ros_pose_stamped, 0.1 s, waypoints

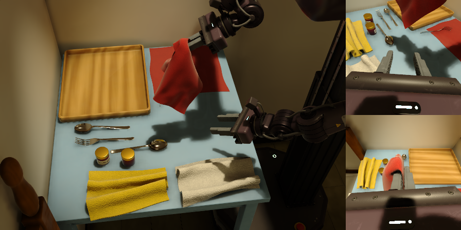R 414 -22 332, 87 0 -50, 4 -100 8, 4. L 322 118 144, 73 -49 -48, -56 -83 0, 44. Base. Camera 546 841 1039, -8 -65 -75, -99 12 0
right_pose: {position: {x: 0.4141, y: -0.0223, z: 0.3319}, orientation: {x: 0.864, y: 0.038, z: 0.501, w: 0.024}}
right_gripper: {position: 0.0041}
left_pose: {position: {x: 0.3217, y: 0.1180, z: 0.1443}, orientation: {x: 0.821, y: -0.253, z: 0.489, w: 0.150}}
left_gripper: {position: 0.0444}
base: {forward: 0.0000, left: 0.0000, turn_left: 0.000}

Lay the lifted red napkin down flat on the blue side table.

right_pose: {position: {x: 0.4147, y: -0.0217, z: 0.3318}, orientation: {x: 0.864, y: 0.041, z: 0.501, w: 0.026}}
right_gripper: {position: 0.0059}
left_pose: {position: {x: 0.3223, y: 0.1179, z: 0.1443}, orientation: {x: 0.821, y: -0.253, z: 0.490, w: 0.150}}
base: {forward: -0.0002, left: 0.0000, turn_left: 0.000}
